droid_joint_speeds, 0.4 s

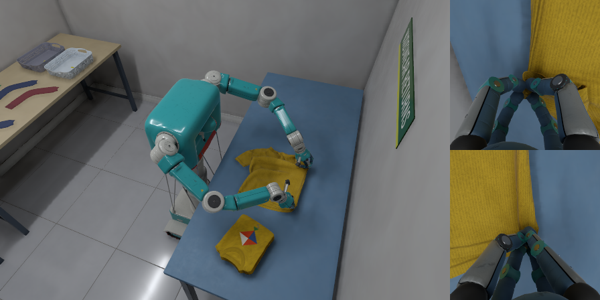R joints 57 29 -53 65 61 -54 89, 634 -124 44, 41 35 -84, 66 -75 2, 0, tips 0 -2 123, 6 0 128, 0 10 129, -5 0 128. L joints 76 28 -84 58 -116 53 -79, 660 151 52, 47 -1 -88, -63 -70 -33, 5, tips 0 10 119, 6 0 119, 0 -9 119, -7 0 119. Torso joints 467. Base. Camera 658 -967 1383, -27 60 -75, 93 37 -4

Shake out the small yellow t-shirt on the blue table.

[0.00, -0.12, 0.01, -0.26, -0.02, 0.16, -0.10, 1.00, 0.000, 0.000, 0.000, 0.000, 0.000, 0.000, 0.000, 0.000, 0.000, 0.000, 0.000, 0.000, -0.05, -0.18, -0.01, -0.37, -0.02, -0.17, -0.14, 1.00, 0.000, 0.000, 0.000, 0.000, 0.000, 0.000, 0.000, 0.000, 0.000, 0.000, 0.000, 0.000, 0.000, 0.000, 0.000, 0.000]
